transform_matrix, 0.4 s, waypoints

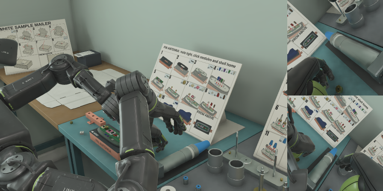R 410 -275 152, 0 1 -100, 98 18 1, 96, tips 15 -12 123, 21 106 124, 4 106 125, -13 107 122, -28 104 102. L 464 -153 12, -1 0 -100, -97 26 0, 17, tips 17 -24 107, 17 -69 108, 6 -43 74, -10 -40 66, -21 -39 59. Base. Camera -93 -928 641, 53 75 -40, 80 -59 -6
right matrix: -0.178 0.984 0.005 0.410 0.984 0.178 0.008 -0.275 0.007 0.006 -1.000 0.152; gripper: 0.096; thumb: 0.015 -0.012 0.123; index: 0.021 0.106 0.124; middle: 0.004 0.106 0.125; ring: -0.013 0.107 0.122; little: -0.028 0.104 0.102
left matrix: -0.261 -0.965 -0.006 0.464 -0.965 0.261 -0.003 -0.153 0.004 0.005 -1.000 0.012; gripper: 0.017; thumb: 0.017 -0.024 0.107; index: 0.017 -0.069 0.108; middle: 0.006 -0.043 0.074; ring: -0.010 -0.040 0.066; little: -0.021 -0.039 0.059
base: 0.000 0.000 0.000

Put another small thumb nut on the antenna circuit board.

right matrix: -0.178 0.984 0.004 0.410 0.984 0.178 0.007 -0.275 0.007 0.005 -1.000 0.152
left matrix: -0.261 -0.965 -0.006 0.462 -0.965 0.261 -0.002 -0.153 0.004 0.005 -1.000 0.002; index: 0.017 -0.070 0.108; middle: 0.006 -0.043 0.075; little: -0.021 -0.038 0.058
base: 0.001 0.000 0.000
